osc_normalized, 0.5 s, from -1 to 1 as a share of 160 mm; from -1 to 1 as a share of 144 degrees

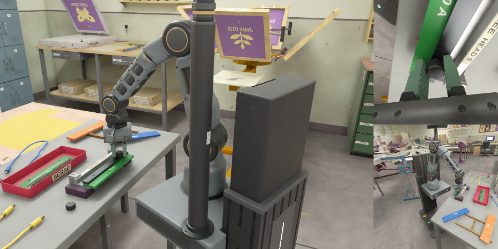R 370 113 68, 0 0 -100, 60 80 0, 26. Base. Camera -509 686 586, 64 -67 -37, -72 -69 1

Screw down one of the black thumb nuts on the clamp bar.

[0.000, 0.000, 0.000, 0.000, 0.001, -0.003, 0.16, 0.000, 0.000, 0.000]
